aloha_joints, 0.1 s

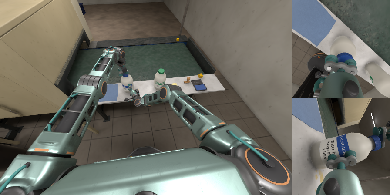R joints 74 -10 22 55 -34 58 35, 691 62 89, 92 38 -2, 2 1 100, 0. L joints 89 -11 -6 12 -23 -75 -121, 738 91 199, 2 -1 -100, 42 -91 2, 0. Torso joints 732. Camera 117 -10 761, 55 -7 -83, -13 -99 0
[1.550, -0.194, -0.108, 0.204, -0.409, -1.301, -2.117, 0.00, 1.287, -0.171, 0.377, 0.953, -0.598, 1.014, 0.606, 0.00, 0.732]

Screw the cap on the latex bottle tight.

[1.539, -0.200, -0.083, 0.197, -0.323, -1.321, -2.196, 0.00, 1.278, -0.172, 0.375, 0.935, -0.594, 1.001, 0.613, 0.00, 0.732]
